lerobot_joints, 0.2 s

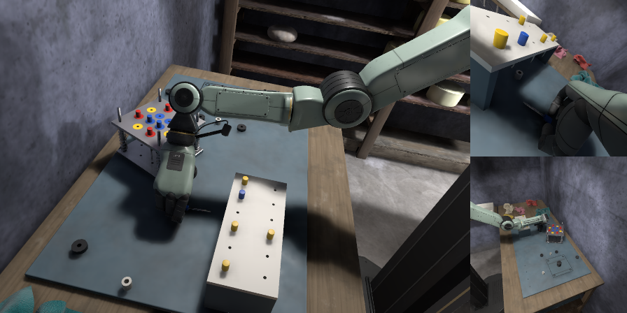R joints -7 42 46 37 -86 -88, 685 201 891, -1 0 -100, -6 100 0, 11, tips 22 35 128, 23 78 131, 8 52 90, -13 49 80. Torso joints 732. Base. Camera 547 664 1493, 5 -75 -66, -98 -17 12
{"j1.pos": -7.2, "j2.pos": 41.8, "j3.pos": 46.3, "j4.pos": 37.0, "j5.pos": -86.5, "j6.pos": -88.0, "grip.pos": 9, "thumb_x.pos": 21.7, "thumb_y.pos": 35.2, "thumb_z.pos": 128.4, "index_x.pos": 23.4, "index_y.pos": 77.8, "index_z.pos": 130.6, "middle_x.pos": 8.3, "middle_y.pos": 51.9, "middle_z.pos": 89.6, "ring_x.pos": -13.4, "ring_y.pos": 48.8, "ring_z.pos": 79.8, "t1.pos": 732.4, "forward.pos": 0.0, "left.pos": 0.0, "turn_left.pos": 0.0}

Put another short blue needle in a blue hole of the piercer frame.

{"j1.pos": -7.2, "j2.pos": 41.7, "j3.pos": 46.5, "j4.pos": 37.0, "j5.pos": -86.5, "j6.pos": -88.0, "grip.pos": 6, "thumb_x.pos": 21.7, "thumb_y.pos": 38.2, "thumb_z.pos": 128.4, "index_x.pos": 23.4, "index_y.pos": 74.3, "index_z.pos": 130.6, "middle_x.pos": 8.2, "middle_y.pos": 52.0, "middle_z.pos": 89.7, "ring_x.pos": -13.4, "ring_y.pos": 48.8, "ring_z.pos": 79.1, "t1.pos": 732.4, "forward.pos": 0.0, "left.pos": 0.0, "turn_left.pos": 0.0}
